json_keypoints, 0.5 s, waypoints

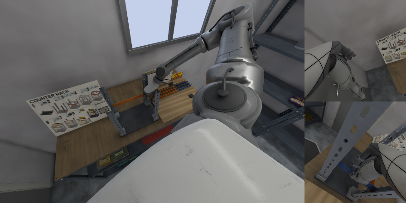R 449 -341 1010, 0 -1 -100, 19 98 -1, 0, tips 17 42 134, 25 56 135, 7 56 134, -12 55 131. L 536 441 1434, 0 0 -100, -100 0 0, 104, tips 9 10 133, 25 -112 135, 7 -113 135, -11 -113 131. Base. Head -42 53. Camera 109 -50 1591, 44 -40 -80, -67 -74 0
{"right": {"points": [449.3, -339.5, 1129.8, 447.3, -350.5, 1009.9, 451.2, -330.9, 1009.7], "thumb": [17.1, 41.6, 134.0], "index": [25.0, 56.4, 135.3], "middle": [6.6, 56.1, 134.4], "ring": [-11.7, 55.0, 130.6]}, "left": {"points": [536.0, 440.6, 1554.2, 473.9, 440.6, 1434.3, 597.6, 440.6, 1434.1], "thumb": [8.8, 9.9, 133.1], "index": [24.9, -112.5, 134.8], "middle": [6.5, -112.6, 135.3], "ring": [-11.3, -113.2, 131.3]}, "base": [0.0, 0.0, 0.000], "head": [-0.732, 0.927]}

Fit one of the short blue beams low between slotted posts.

{"right": {"points": [449.3, -349.6, 1124.9, 446.3, -361.5, 1005.1, 450.2, -341.9, 1004.7], "thumb": [14.1, 54.8, 129.1], "index": [22.9, 49.0, 131.9], "middle": [6.3, 53.4, 132.8], "ring": [-11.5, 52.2, 129.2]}, "left": {"points": [536.7, 441.5, 1553.7, 474.6, 441.4, 1433.9, 598.3, 441.4, 1433.6]}, "base": [0.0, -0.1, 0.000]}
